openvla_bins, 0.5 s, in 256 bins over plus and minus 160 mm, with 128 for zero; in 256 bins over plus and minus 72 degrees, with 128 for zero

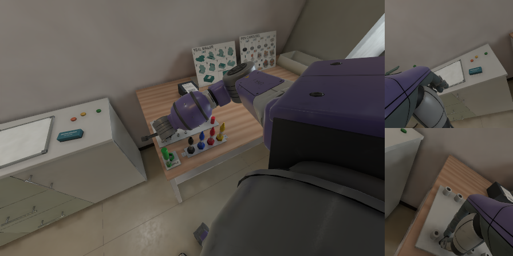R -141 52 667, 0 64 76, -29 -73 62, 0, tips 15 37 124, 16 55 126, 6 43 73, -10 40 65. L -469 72 113, 0 64 77, 71 54 -45, 96, tips 15 12 123, 21 -106 124, 4 -106 125, -13 -107 122. Base. Head -45 50. Camera 578, 0 -64 -77

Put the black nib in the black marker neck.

154 107 86 130 111 110 0 129 130 128 129 126 127 128 128 125 128 128 125 128 128 128 128 128 128 255 128 128 128 128 128 128 128 128 128 128 128 128 128 128 128 128 128
